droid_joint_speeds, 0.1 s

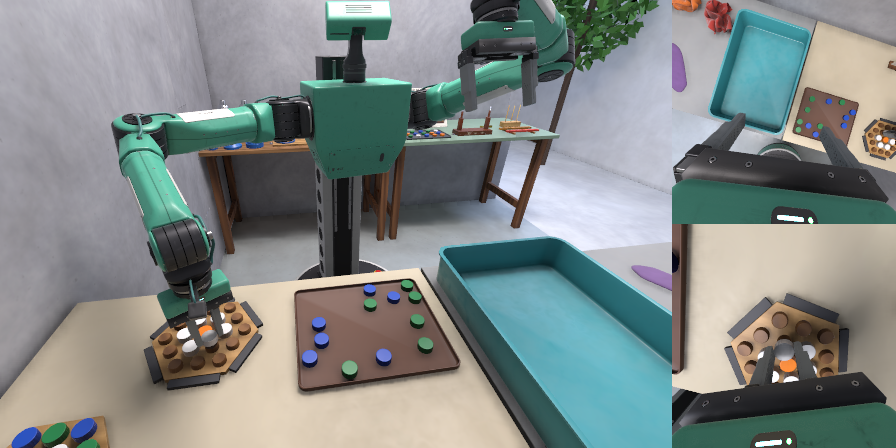R joints 97 64 -111 84 -85 76 -3, 610 -506 833, -1 0 -100, 36 -93 -1, 29. L joints 117 22 -81 86 93 -102 63, 620 58 1230, 39 1 -92, -4 -100 -3, 110. Torso joints 558. Base. Camera 1081 -391 1313, -83 26 -50, 30 95 -1

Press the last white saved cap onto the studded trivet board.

[-0.01, 0.00, 0.00, 0.02, -0.01, -0.01, 0.02, 1.00, 0.00, 0.00, 0.00, 0.00, 0.00, 0.00, 0.00, 0.00, 0.000, 0.000, 0.000, 0.00]
